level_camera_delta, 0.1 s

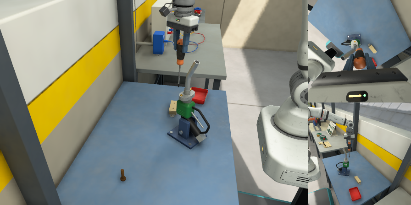R 101 326 876, 0 100 0, -69 0 73, 32. Base. Camera 744, 0 55 84, 100 0 0

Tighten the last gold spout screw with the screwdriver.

R508493518500447500491 B500500500
